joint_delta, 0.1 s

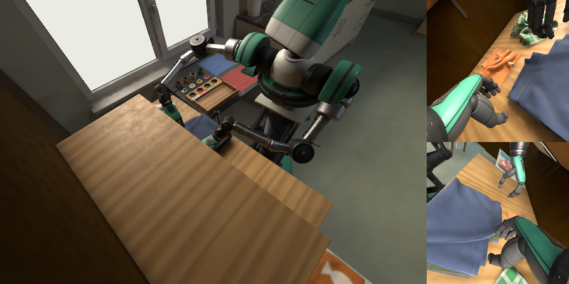R joints 65 83 -72 89 124 -65 -78, 437 -397 122, -1 1 -100, 32 95 0, 47, tips 15 16 125, 21 78 125, 4 78 125, -12 78 121, -28 80 109. L joints 54 3 -63 92 22 -80 40, 475 -146 121, 0 0 -100, -87 49 0, 47, tips 15 -15 124, 21 -78 125, 4 -78 125, -12 -78 122, -28 -80 109. Torso joints 260. Base. Camera 824 254 949, -41 -41 -81, -65 76 -6

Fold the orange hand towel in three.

R512486485491480560587499t500499500i500500500m500501500r499500500l500500500 L513497509457525538459501t500501500i500500500m500500500r500500500l500500500 B500500500
